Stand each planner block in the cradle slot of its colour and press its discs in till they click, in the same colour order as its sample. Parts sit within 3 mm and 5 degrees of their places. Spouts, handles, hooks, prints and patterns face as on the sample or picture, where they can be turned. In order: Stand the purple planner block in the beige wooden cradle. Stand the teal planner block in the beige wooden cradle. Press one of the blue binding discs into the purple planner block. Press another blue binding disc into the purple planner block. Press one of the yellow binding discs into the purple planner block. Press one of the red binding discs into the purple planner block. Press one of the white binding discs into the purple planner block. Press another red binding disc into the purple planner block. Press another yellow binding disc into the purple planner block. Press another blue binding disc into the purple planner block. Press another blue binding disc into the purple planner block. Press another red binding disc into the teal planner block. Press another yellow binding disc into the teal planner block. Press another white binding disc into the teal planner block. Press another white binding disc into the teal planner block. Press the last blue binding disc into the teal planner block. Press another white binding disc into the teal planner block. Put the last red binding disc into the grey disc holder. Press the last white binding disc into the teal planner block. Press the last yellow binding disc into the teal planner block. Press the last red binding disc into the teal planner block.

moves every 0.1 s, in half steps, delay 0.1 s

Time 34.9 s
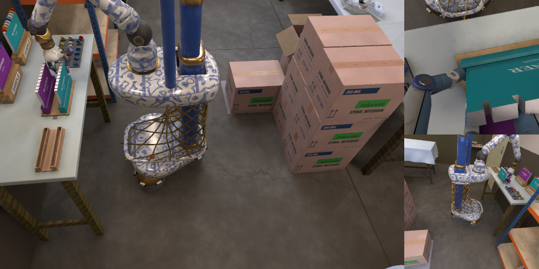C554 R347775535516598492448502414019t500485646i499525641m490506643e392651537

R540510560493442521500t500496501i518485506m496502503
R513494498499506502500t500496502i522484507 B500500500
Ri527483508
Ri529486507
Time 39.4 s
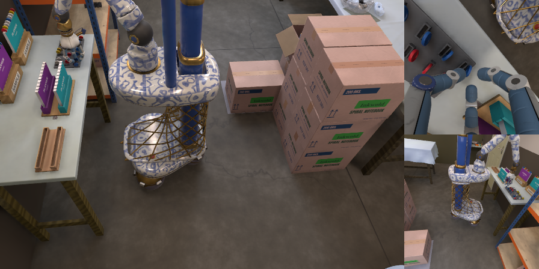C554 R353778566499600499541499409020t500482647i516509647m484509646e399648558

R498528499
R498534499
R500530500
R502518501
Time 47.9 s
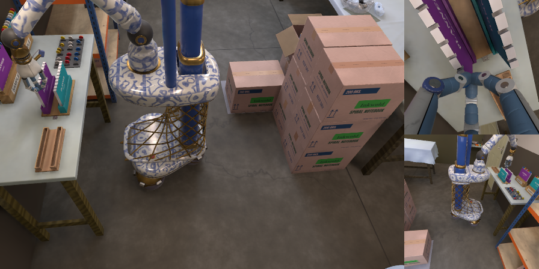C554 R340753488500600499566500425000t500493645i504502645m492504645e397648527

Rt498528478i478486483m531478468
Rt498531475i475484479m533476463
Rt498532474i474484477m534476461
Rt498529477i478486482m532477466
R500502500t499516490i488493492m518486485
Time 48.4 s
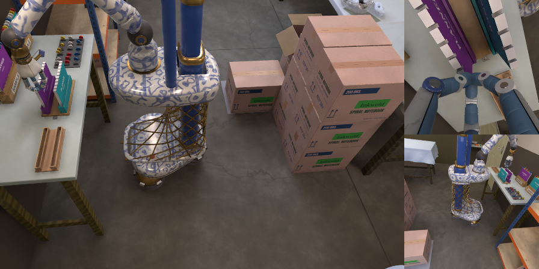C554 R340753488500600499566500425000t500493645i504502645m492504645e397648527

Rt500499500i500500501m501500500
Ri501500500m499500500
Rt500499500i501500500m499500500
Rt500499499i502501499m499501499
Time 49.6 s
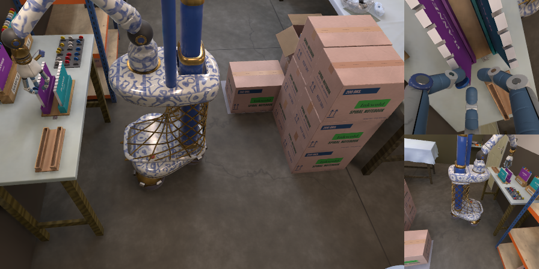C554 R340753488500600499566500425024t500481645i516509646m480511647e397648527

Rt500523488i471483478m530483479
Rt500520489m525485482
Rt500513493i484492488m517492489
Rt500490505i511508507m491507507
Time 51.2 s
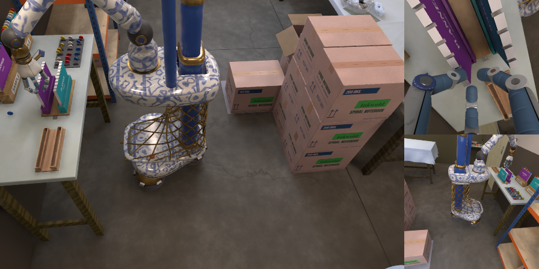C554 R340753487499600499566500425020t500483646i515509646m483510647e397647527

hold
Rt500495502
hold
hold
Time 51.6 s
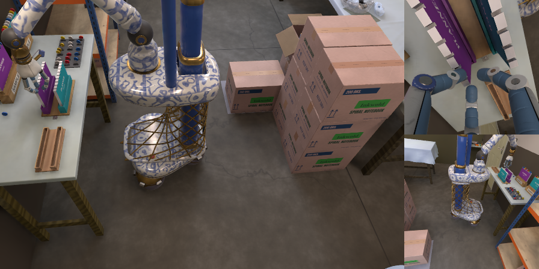C554 R340753487499600499566500425020t500483646i515509646m484509646e397647527

Rt500494502
hold
hold
Rt500494503
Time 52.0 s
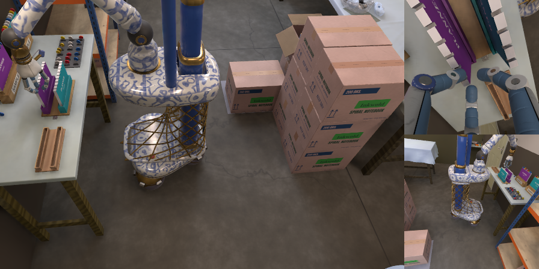C554 R340753487499600499566500425020t500482646i515509646m484509646e397647527

hold
hold
hold
hold
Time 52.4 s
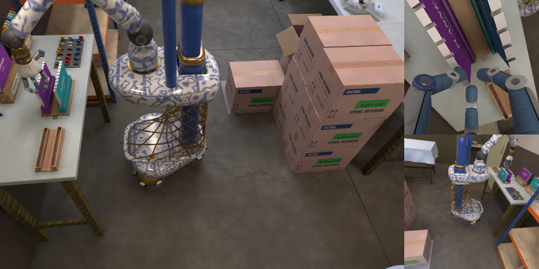C554 R340753487499600499566500425020t500482647i515509646m484509646e398647527

R499490502
R499476502
R494466499500502500500t500499500
R484466496499504502500t500504498
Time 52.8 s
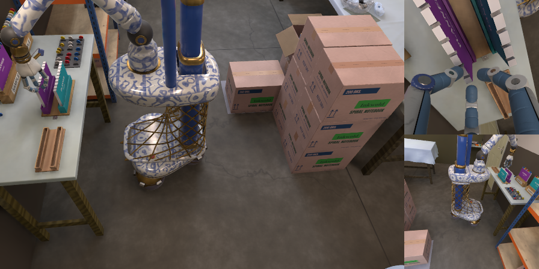C554 R340751488500600499566500425023t500477649i515509646m484509646e398647527

R471478490496512507500t500505498
R462494490495520513500
R451504486493526517500
R439508481491528520500
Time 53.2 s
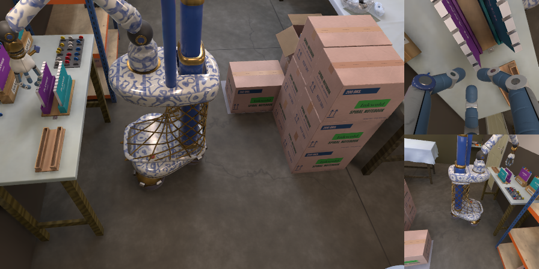C554 R334746486495600498559501419020t500481647i515509646m484509646e399647527

R433510480488530521500
R433510480488530521500
R436512484490530522500
R440518484491528520500
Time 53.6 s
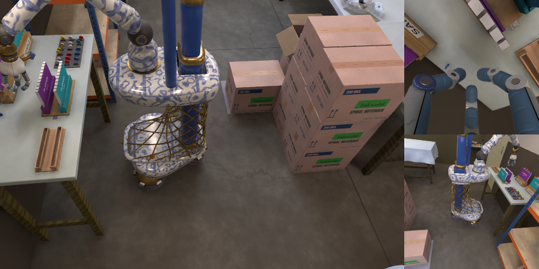C554 R321748482481598493541502409020t500482647i515509646m484509646e395650524

R439530486492524518500
R434544487494520515500
R432564491
R434578494
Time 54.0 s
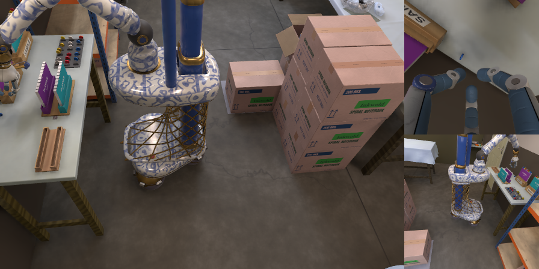C554 R307754479468594492524500403020t500482647i515509646m484509646e390656519

R440580500
R451574502
R465564501
R473554498
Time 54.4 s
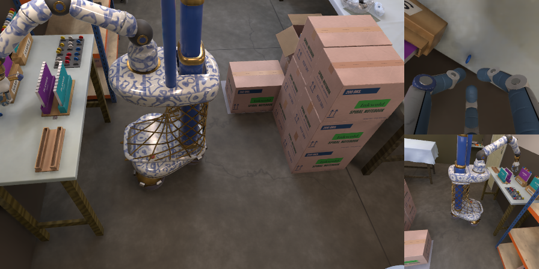C554 R295770478467594493522500403020t500482647i515509646m484509646e379670516

R480542498
R487532499
R494518499
hold
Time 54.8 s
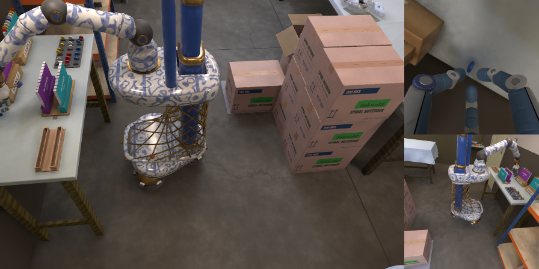C554 R291779478467594493523500403020t500482647i515509646m484509646e374679514

hold
hold
hold
R494514499500502500500
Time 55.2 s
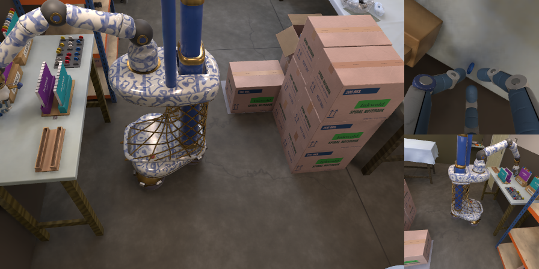C554 R290780478467594492523500403020t500482647i515509646m484509646e374679514

R486528497500504500500
R482534495
R486532497
R494520499
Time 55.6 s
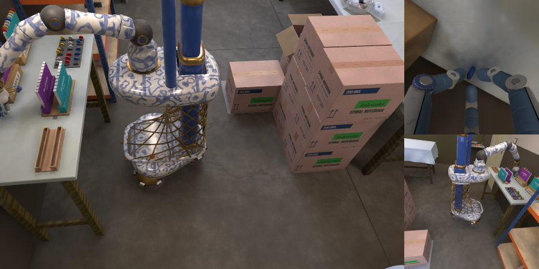C554 R288785477467594493521500402020t500482647i515509646m484509646e372685513

hold
hold
hold
Rt500504499i498499500m502499500
Rt500506499i496498500m504498500
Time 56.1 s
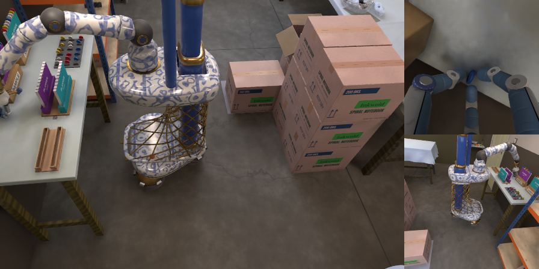C554 R287787477467594493521500402020t500482647i515509646m484509646e371687513

hold
Rt500504500i496497500m504498500
Rt500504500i496497500m504498500
Rt500504500i496497500m504498500
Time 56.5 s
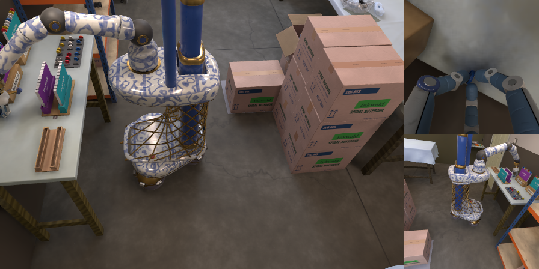C554 R287787477467594493521500402011t500488646i512507647m487507646e371687513

Rt500499500i499500500m501499500
Rt500511494i484491490m515491490
Rt500523485i471483476m528483477
Rt500531477i465479464m534480466
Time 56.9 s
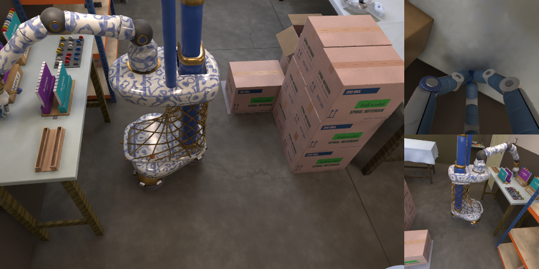C554 R287787477467594493521500402005t500489646i509506647m491506646e371687513

R500498500i469480468m529481471
R503486502i468480467m531481469
R510470503t500529479
R520452505
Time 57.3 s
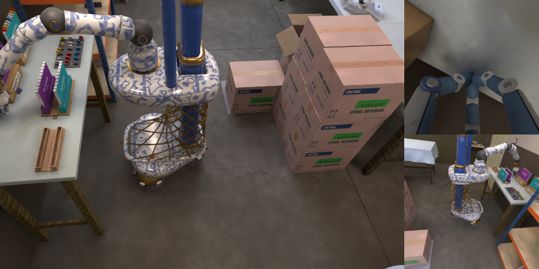C554 R287786477466594493521500402000t500491645i505505644m495505644e372686513

R529436505
R545422505
R560416504
R571416504
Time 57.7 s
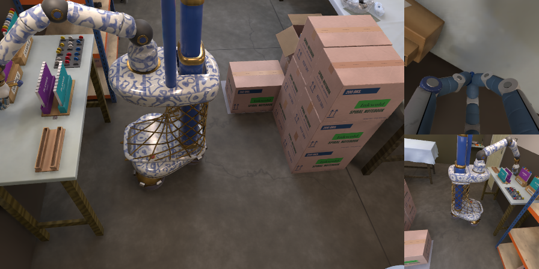C554 R293774478466594493521500402000t500491645i505505644m495505644e377673515

R575420506
R580426509501502494500
R584434511502504488500
R587446517504506477500e548454516
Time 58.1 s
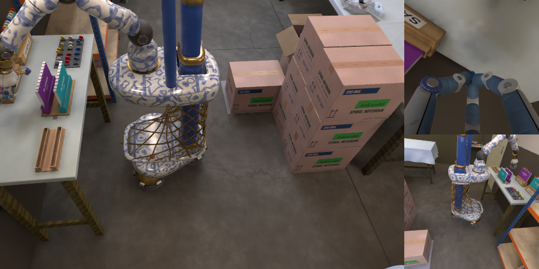C554 R309757479467594493520500402000t500491645i504505644m495505643e390656518

R585458521506506466500e531470513
R582468522506508465500e520480514
R576476520506508465500
R559488518505506471500
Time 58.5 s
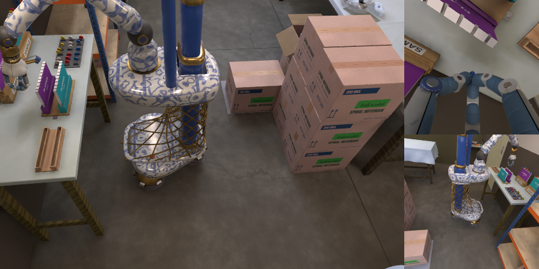C554 R327748483484599497516500401000t500491645i504505644m495505643e399648521

R538498510503504479500
R522514506502502488500
R512522502
R506516501
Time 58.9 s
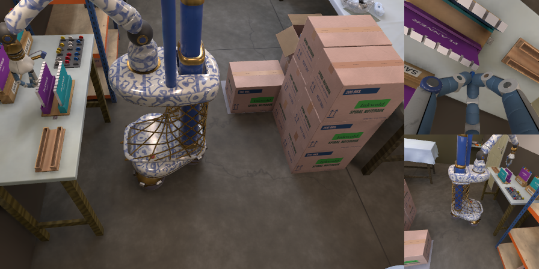C554 R336748486499600500513500401000t500491645i504505644m495505643e399647523

R502506501
hold
hold
R501500503500494500500
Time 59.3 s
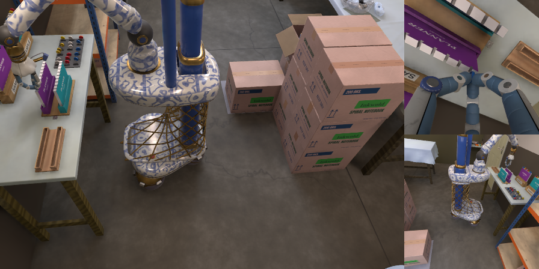C554 R337750486500600500513500401000t500491645i504505644m495505643e399648522

R504504505500490500500
R504512505500492500500
R502518501
R500520500
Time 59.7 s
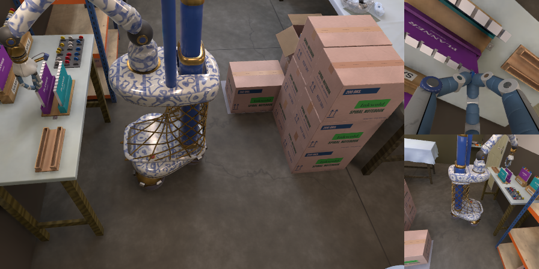C554 R338752487500600500518500402000t500491645i504505644m495505643e399648523

R500520500
R500522500
R500526500
R500526500m530480470
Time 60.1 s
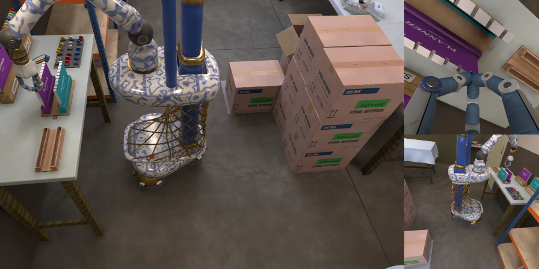C554 R337753487499600500518500402000t500492644i504505644m495505643e397648522

Ri469479468
R500526500
hold
R500524500
R500514500
R500504500t500522486i475483478m524484479
R500502500t500508496i490494494m509494494
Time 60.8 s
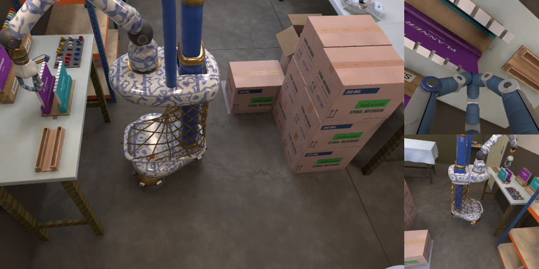C554 R337753487499600500518500402000t500492645i504505644m495505643e398648522

Rt500499500i500501500m501500500
Ri501500500m499501500
Rt500499499i501500499
Rt500498499i501500499m499500499
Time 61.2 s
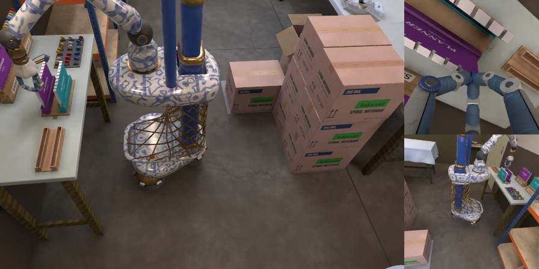C554 R337753487500600500518500402004t500489645i506507645m493507644e398648523

Rt500497499i502501499m498501499
Rt500497500
Ri502501500m498501500
Ri503501501m498500501
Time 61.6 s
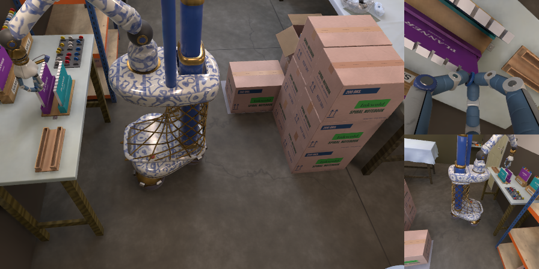C554 R337754487500600500518500402009t500486644i508508644m491508643e398648522

R500498500
R500482500
R501466505t500499501i502500501m498501501
R504462530t500498502i503500501m497501502
R507466557500502500500t500497501i504500501m496501502
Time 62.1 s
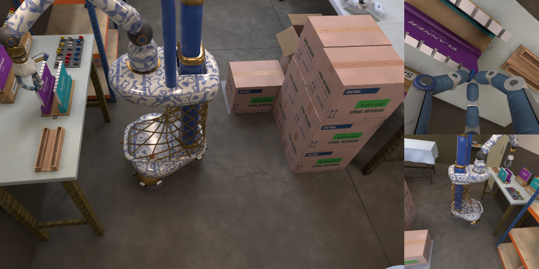C554 R338750487500600500518500402011t500486645i511509645m490508644e399647523

R511484585500504500500t500498501m496501502
R514500600501506498500
R512508608501506498500i502500501
R513510609501506498500t500499500
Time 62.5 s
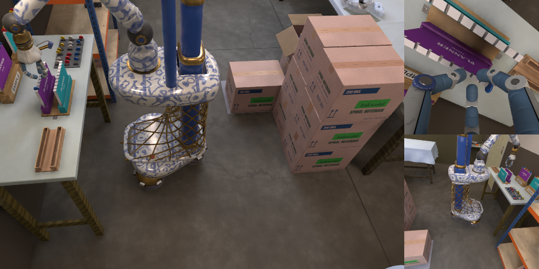C554 R340746503499600500515500401018t500483646i514509646m486509646e405642530

R513510609500506500500
R514512607500506500500
R513514606500506500500
R513520606501506498500
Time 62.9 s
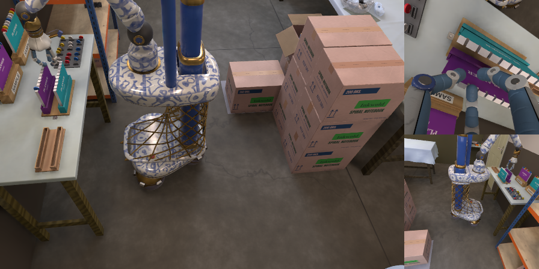C554 R342748526499600500511500401019t500482646i516509647m485509647e409639538

R513530602501504498500
R513542598500504500500
R513552595500506500500
R510558591502506501500
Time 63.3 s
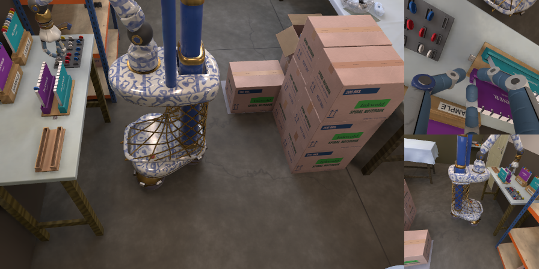C554 R345755547500600499508499400019t500482646i516509647m485509647e408640545

R511562589503506499500
R512562588
R510558579500504500500
R508552567500506500500
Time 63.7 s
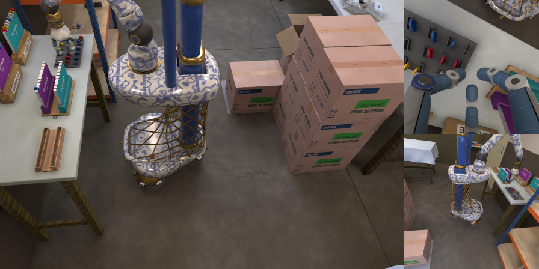C554 R347767566500600500504500400020t500482646i516509647m485509647e401645554

R506544542
R502538520
R500522507
hold
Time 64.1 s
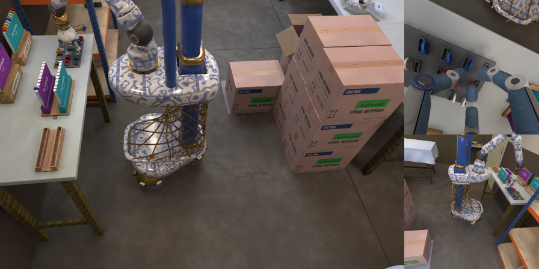C554 R348777576501600500501500400020t500482646i516509647m485509647e396650561

hold
hold
R500514500500502500500
R500528500500504500500
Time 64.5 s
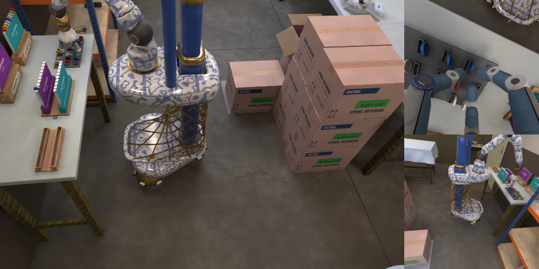C554 R348778576500600500501500400020t500482646i516509647m485509647e396651561

R498534499
R498530499
R500520500
hold
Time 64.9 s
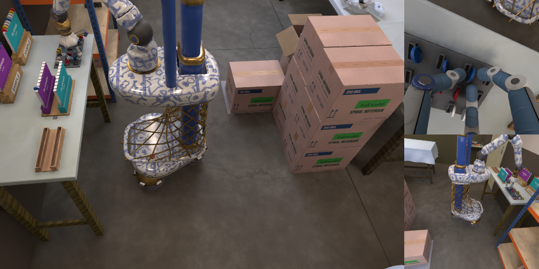C554 R348785576500600500499500400020t500482646i516509647m485509647e392654562

hold
Rt500502500i497499500m502498500
Rt500504500i495498500m504497500
Rt500504500i495497500
Rt500504500i495497500m505497500
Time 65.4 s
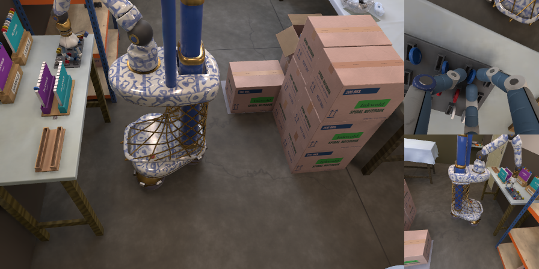C554 R348785576500600500499500400016t500484646i514508647m486508647e391655562

Rt500504500i495497500m505497500
Rt500504500i495497499m505497500
Rt500499500i494497499m501500499
Rt500506496i491495494m509494494
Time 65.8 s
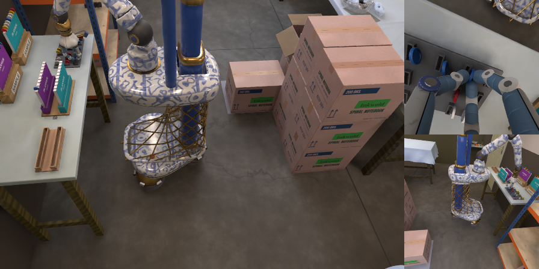C554 R348785576500600500499500400006t500488647i509505647m491506648e391655562

Rt500519489i478487483m524486482
Rt500530480i469481469m533480468
R500496500t500531478i466480464m535479464
R500482500t500529479m534479465
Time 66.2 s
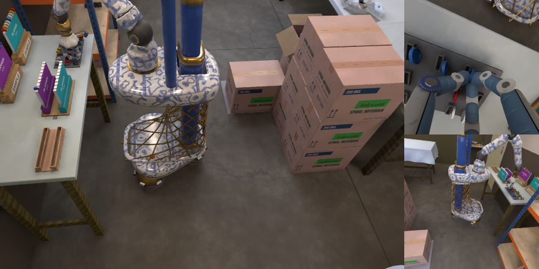C554 R348785576500600500499500400000t500490645i505504645m494504645e391655562

R501464498t500527481i469481468m532480469
R500438488t500521486i474484476m526483477e533464475
R497422473t500520488i475484478m525484479
R491422447500498500500t500522486i473483476m527483476
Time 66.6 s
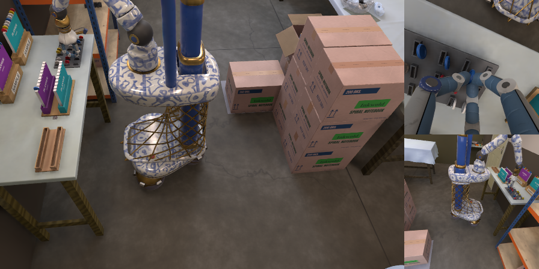C554 R348778576500600500499500400000t500490645i505504645m495505645e395651560

R488432424500496500500t500525483i470482471m530481472
R486440411500496500500t500527481i468480467m532480468
R488444408500496500500t500529479i467479464m534479465
R486448407500494500500
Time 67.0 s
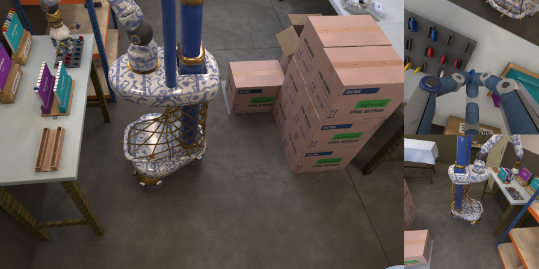C554 R346763561499600500501500400000t500490645i504504645m495504645e403643550

R486450404
R485456401498496499500t500528479
R486462400498494499500
R485472397
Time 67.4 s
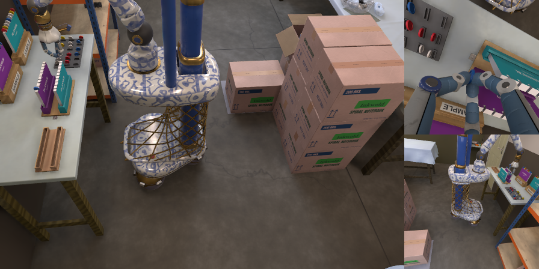C554 R343753541499600500504500400000t500490645i505504645m495504645e408640542

R485478394500496500500t500524484i471482472m529482473
R485484394500494500500t500520488i475484478m525484479
R485488394
R486492393500496500500
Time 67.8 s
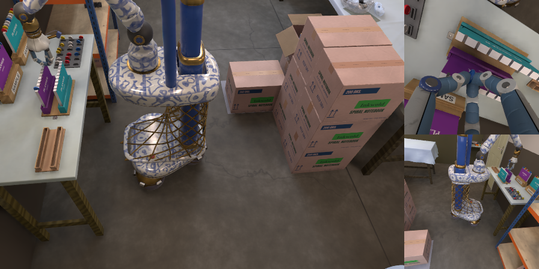C554 R340748519500600501508501400000t500490645i505504645m495505645e407641535

R485496397498496499500
R486498411497494501500t500521487
R489502431t500522486i473484476m527483476
R494512458i474484477m526484477
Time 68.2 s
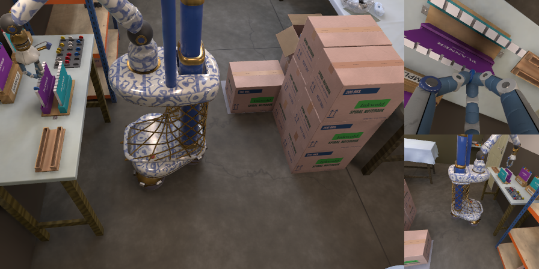C554 R337747498500600500512500401000t500490645i505504645m495504645e402644528

R499522478t500521487i475484478m525484478
R500516493
hold
hold
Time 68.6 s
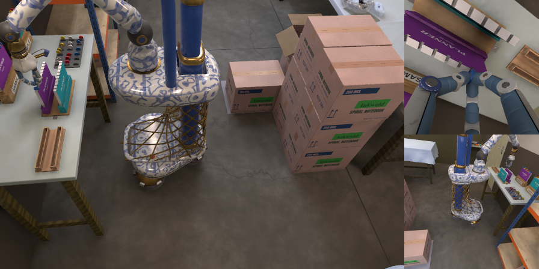C554 R336750492500600500512500401000t500490645i505504645m495504645e399647525

R497502501500504500500
R497506501500508500500
R498512499500508500500
R500516500
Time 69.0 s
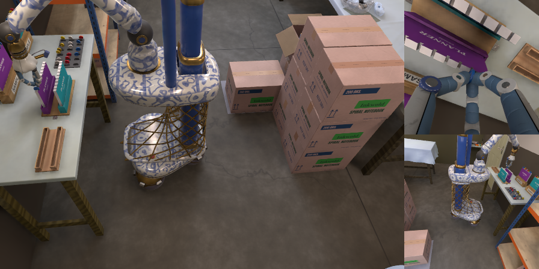C554 R336751492500600500509500400000t500490645i505504645m494504645e399647525

R500520500
R500520500
R500520500
R500524500t500523484i472483473m528482474
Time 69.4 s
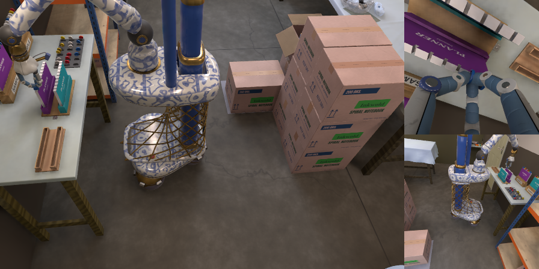C554 R336753492499600500508500400000t500490645i505504645m495504645e397648524

R502524501t500526482i469481469m531481470
R502524501t500528479i467480465m533479465
Rt500528480
Rm533479466
R500522500
R500514500
R500506500t500522486i473483476m527483476
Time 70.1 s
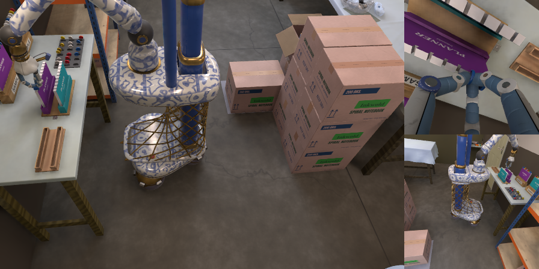C554 R336754492499600500508500400000t500491644i504504645m495504645e397648524

R502504501t500508496i490494494m510494494
Rt500499500i501500500m500500501
Rt500499500i501501500m499500500
R500506500t500499499i501501499m499500499
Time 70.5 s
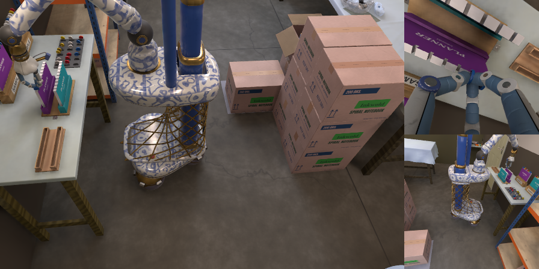C554 R336753492500600500508500400001t500489645i505505645m494505645e398648524

Rt500499499i501501499m498501499
Rt500495500i505503500m494503500
Rt500493501i507504501m493503501
Rt500491502i509504502m493502502
